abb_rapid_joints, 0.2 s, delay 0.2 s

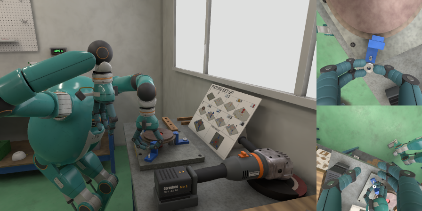R joints 127 105 -66 112 -64 110 77, 405 -368 220, 0 0 -100, -82 57 0, 37, tips 0 -28 145, 12 27 146, -12 27 146. L joints 138 2 -85 43 -71 89 68, 491 -213 77, -1 0 -100, 100 -3 -1, 13, tips 0 16 129, 12 -14 131, -12 -13 131. Torso joints 339. Base. Camera 730 -902 455, -26 93 -26, 96 27 -1
T_ROB_R: MoveAbsJ [127.5,104.8,-66.0,111.7,-63.9,110.3,76.6], vmax, fine, tool0;
T_ROB_R: g_MoveTo 37.5;
T_ROB_R: Set_thumb [0.0,-27.6,145.3];
T_ROB_R: Set_index [11.5,26.9,146.1];
T_ROB_R: Set_middle [-11.5,26.9,146.3];
T_ROB_L: MoveAbsJ [138.3,2.1,-84.8,43.0,-71.4,89.3,67.8], vmax, fine, tool0;
T_ROB_L: g_MoveTo 12.7;
T_ROB_L: Set_thumb [0.0,16.2,128.7];
T_ROB_L: Set_index [11.5,-14.2,130.7];
T_ROB_L: Set_middle [-11.5,-12.8,130.6];
Set_torso [338.9];
Set_base [0.0,0.0,0.0];

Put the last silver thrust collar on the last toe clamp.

T_ROB_R: g_MoveTo 37.3;
T_ROB_R: Set_thumb [0.0,-27.0,145.4];
T_ROB_R: Set_index [11.5,26.8,145.9];
T_ROB_R: Set_middle [-11.5,26.2,145.9];
T_ROB_L: MoveAbsJ [137.9,2.0,-85.0,43.1,-71.7,88.8,67.6], vmax, fine, tool0;
T_ROB_L: g_MoveTo 0.0;
T_ROB_L: Set_thumb [0.0,10.4,125.9];
T_ROB_L: Set_index [11.5,-6.4,126.7];
T_ROB_L: Set_middle [-11.5,-6.4,127.3];
Set_base [0.1,-0.1,0.0];
